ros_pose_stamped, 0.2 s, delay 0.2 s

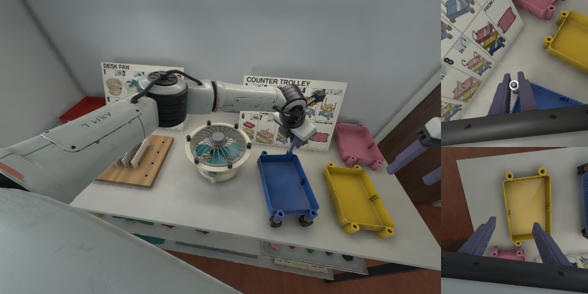R 588 -356 199, 0 0 -100, 0 100 0, 75. L 656 -61 140, 41 -29 -86, -58 -81 0, 15. Base. Head 23 48. Camera 143 31 598, 62 26 -74, 39 -92 0
right_pose: {position: {x: 0.5876, y: -0.3561, z: 0.1986}, orientation: {x: 0.000, y: -1.000, z: -0.002, w: 0.002}}
right_gripper: {position: 0.0754}
left_pose: {position: {x: 0.6562, y: -0.0607, z: 0.1398}, orientation: {x: 0.920, y: -0.294, z: 0.249, w: 0.077}}
left_gripper: {position: 0.0148}
base: {forward: 0.0000, left: 0.0000, turn_left: 0.000}
head: {pan: 0.401, tilt: 0.837}

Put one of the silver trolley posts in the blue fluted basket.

right_pose: {position: {x: 0.5876, y: -0.3562, z: 0.1986}, orientation: {x: 0.000, y: -1.000, z: -0.002, w: 0.002}}
left_pose: {position: {x: 0.6558, y: -0.0606, z: 0.1352}, orientation: {x: 0.919, y: -0.295, z: 0.248, w: 0.077}}
left_gripper: {position: 0.0378}
base: {forward: 0.0001, left: 0.0000, turn_left: 0.000}
